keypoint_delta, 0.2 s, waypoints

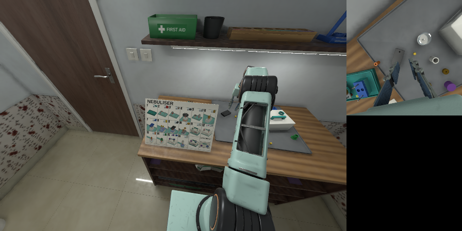R 449 576 643, 5 99 10, 88 0 -47, 34. Base. Camera 682, 0 72 69, 100 0 0

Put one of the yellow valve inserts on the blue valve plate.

R535518492502499503503499504 B500500500
